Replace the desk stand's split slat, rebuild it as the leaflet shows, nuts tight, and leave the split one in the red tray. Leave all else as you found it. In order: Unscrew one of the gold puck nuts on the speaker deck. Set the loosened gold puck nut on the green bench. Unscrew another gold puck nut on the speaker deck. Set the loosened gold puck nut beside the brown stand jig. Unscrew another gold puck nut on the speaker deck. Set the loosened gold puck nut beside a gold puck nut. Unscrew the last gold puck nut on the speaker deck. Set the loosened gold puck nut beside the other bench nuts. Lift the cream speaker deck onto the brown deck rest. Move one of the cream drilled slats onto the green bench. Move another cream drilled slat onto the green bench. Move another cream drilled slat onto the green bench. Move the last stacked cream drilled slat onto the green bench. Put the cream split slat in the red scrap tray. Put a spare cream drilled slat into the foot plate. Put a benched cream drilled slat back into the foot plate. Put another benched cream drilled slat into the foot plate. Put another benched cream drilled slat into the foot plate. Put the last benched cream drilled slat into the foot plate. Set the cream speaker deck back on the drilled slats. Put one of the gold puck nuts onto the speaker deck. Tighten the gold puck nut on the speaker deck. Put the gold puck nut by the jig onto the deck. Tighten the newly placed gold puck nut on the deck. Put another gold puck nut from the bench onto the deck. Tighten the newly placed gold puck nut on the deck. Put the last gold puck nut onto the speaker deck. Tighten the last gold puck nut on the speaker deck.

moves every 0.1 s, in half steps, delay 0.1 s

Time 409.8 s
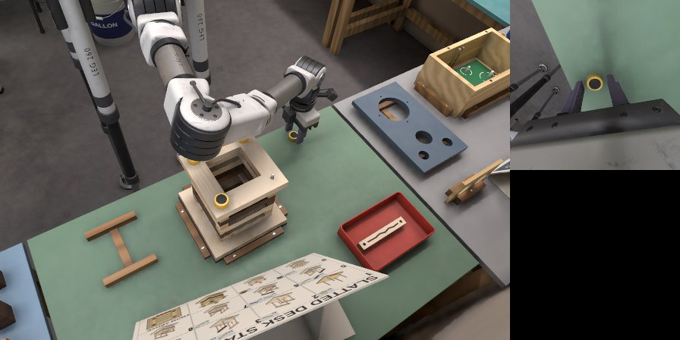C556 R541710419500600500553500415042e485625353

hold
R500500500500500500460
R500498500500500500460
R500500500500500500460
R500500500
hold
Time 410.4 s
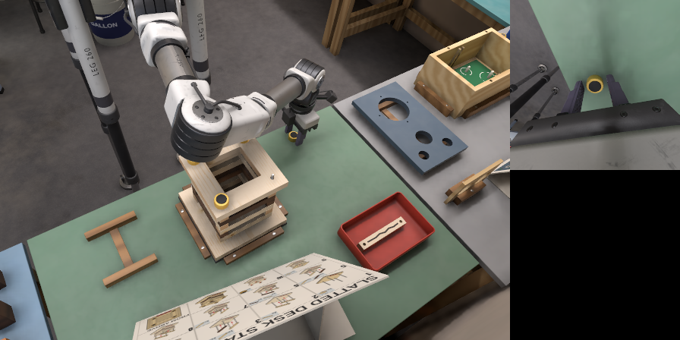C556 R541710419500600500553500415042e485625353

hold
hold
hold
R500500500500500500469
hold
hold
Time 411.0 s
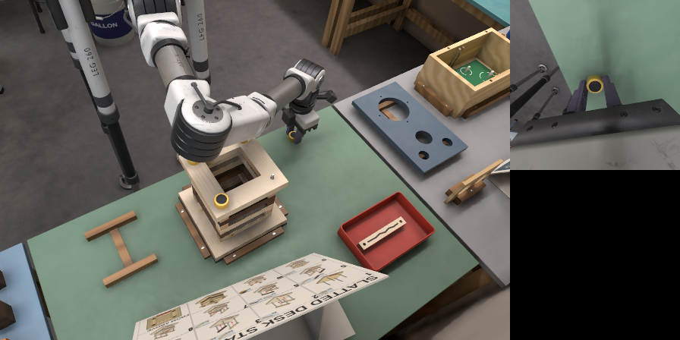C556 R541710419500600500553500415028e485625353

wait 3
R500482500500496500500
R500460500500488500500
R499428497500466500500
R496408488500444500500
R489400465500428500500e450442490
R479408438500420500500e422452485
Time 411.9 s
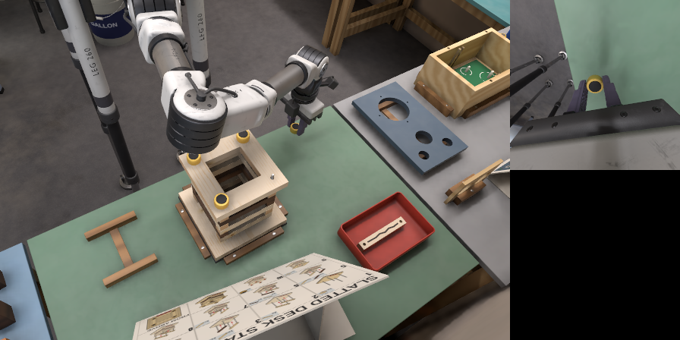C556 R541698418500600500569500428028e483617353

R471422417500418500500e401466482
R468432406500420500500
R467436400500422500500
R468438399498422499500
R468438399498422499500
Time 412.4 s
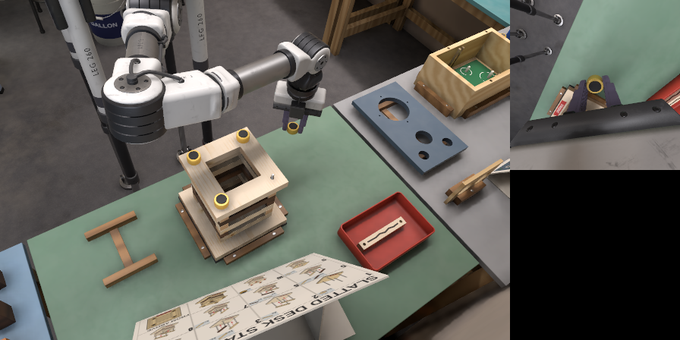C556 R534678399500600501599500488028e459609349

R467438400499422502500
R467436400499422502500
R467438400499422502500
R467438400498424499500
R469442404498424499500
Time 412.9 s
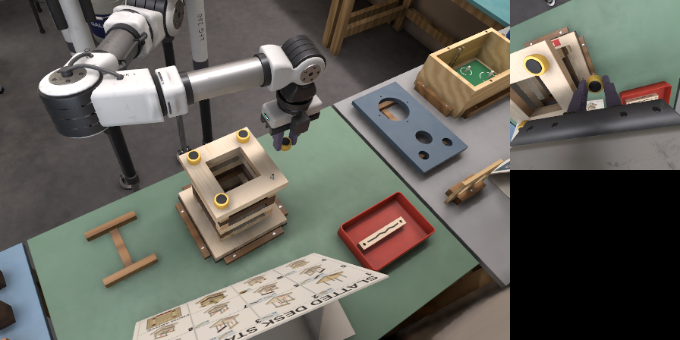C556 R526662374500600500585500552028e439608350

R473456413500426500500
R477478430499430502500
R487506457499446502500
R494526480497464501500
R499524495498482499500
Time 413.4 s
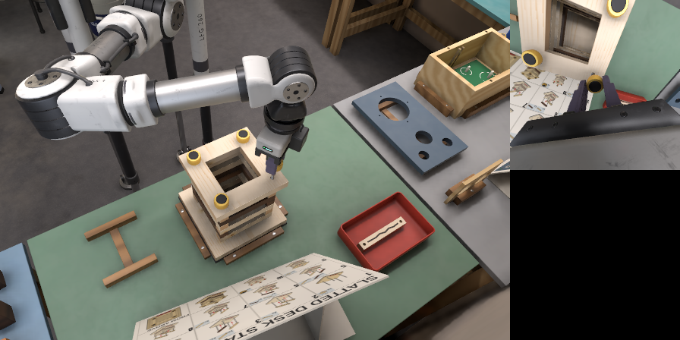C556 R520654354500600501542499591028e431611351

R501512498
hold
hold
hold
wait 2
R499506502500496500500
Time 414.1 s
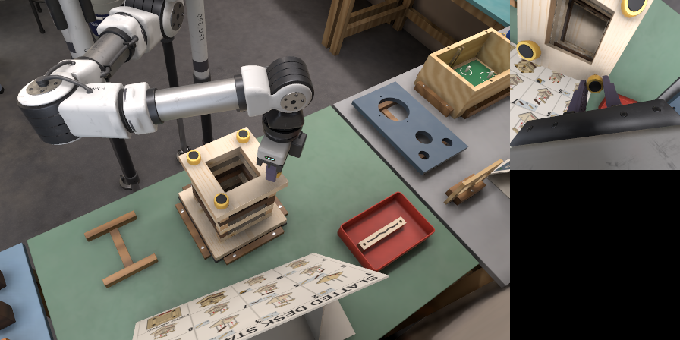C556 R520657354500600500535500594028e430614351

R499514502500492500500
R499518502500492500500
R500516500
R499510502
hold
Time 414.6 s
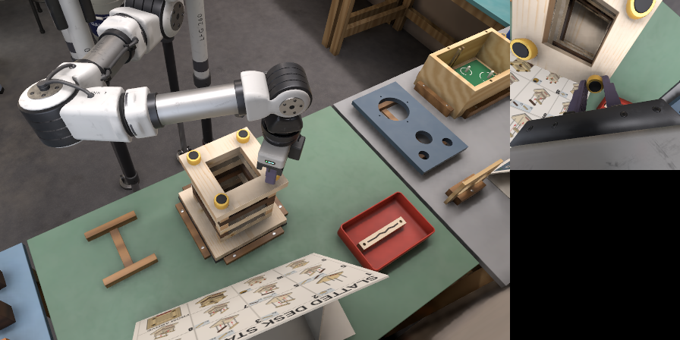C556 R520660354500600500531500595028e430616351

R500500500
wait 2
R500506500
R500510500500508500500
R500508500500546500500
R500504500502588501500
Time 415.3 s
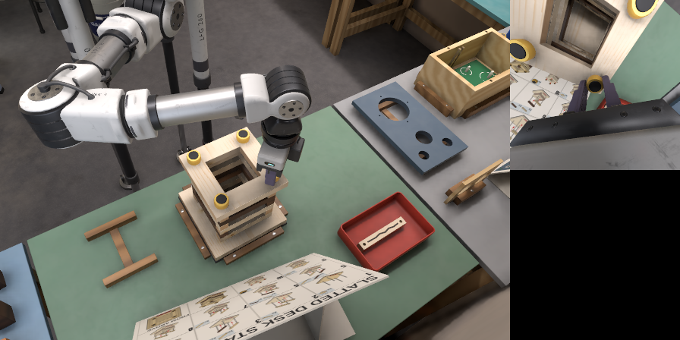C556 R520662354500600500535500594028e430616351

R499504502502614501500
R499504502502620501500
R499504502502622501500
R499504502502622501500
R499504502502622501500
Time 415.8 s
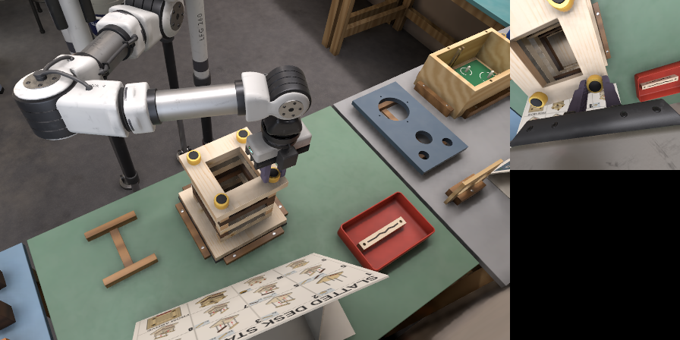C556 R520662354500600499594500534027e429611351

R499504502502622501500
R499504502502622501500
R499504502503620499500
R499504502503620499500
R499504502502622501500
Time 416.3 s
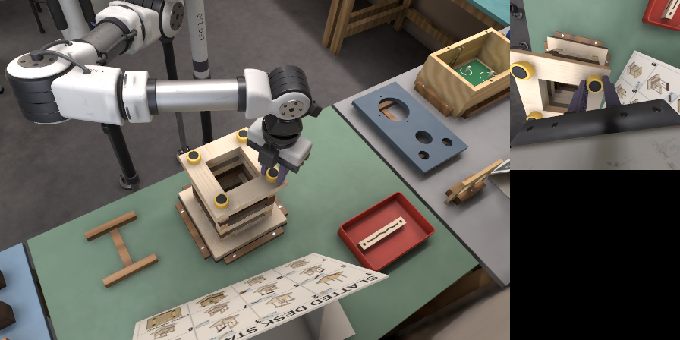C556 R520662354500600499577500436027e429603353

R499504502502622501500
R499504502502622501500
R499504502502620501500e501482505
R500504500500622500500e499506497
R500504500500622500500
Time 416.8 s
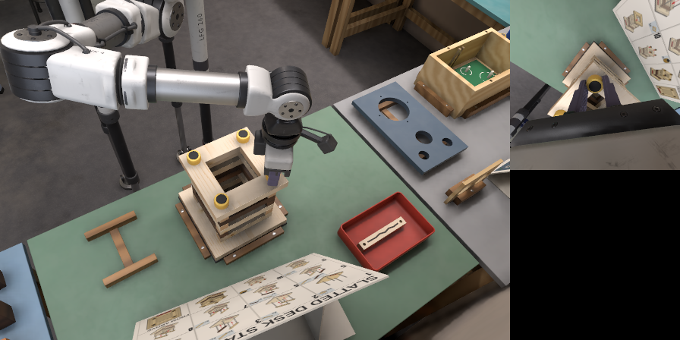C556 R520662354500600500484500401027e430596355

R499504502502622501500e498504499
R499504502500620500500e498506499
R499504502500620500500
R499504502500620500500e498504499
R499504502500622500500e498506499
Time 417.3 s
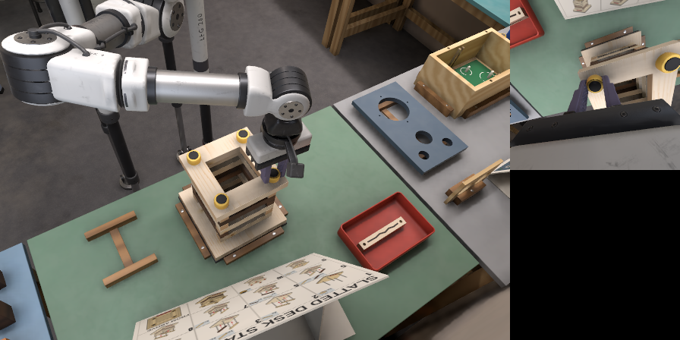C556 R520662354500600500407500463027e429596355

R499504502500622500500e498502499
R499504502500622500500e498504499
R499504502500620500500
R499504502500614500500e501486505
R499504502500576500500
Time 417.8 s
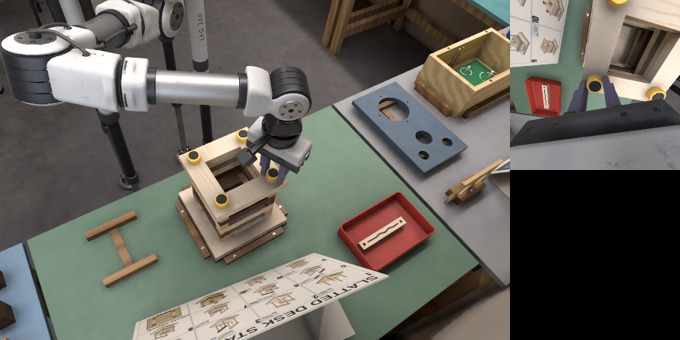C556 R520662354500600500428500569027e430595356

hold
hold
hold
R499504502500500500515
hold
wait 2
